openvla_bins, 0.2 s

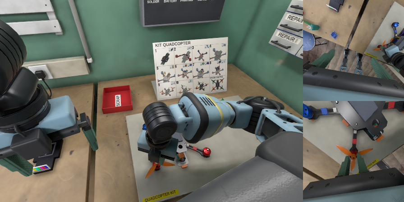R 19 200 492, 0 73 68, 95 21 -22, 22. L -176 107 285, 0 73 68, 91 -29 31, 110. Base. Head -25 43. Camera 1369, 0 -73 -68

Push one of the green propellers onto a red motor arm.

140 111 126 128 128 128 52 128 128 128 128 128 128 255 128 128 128 128 128
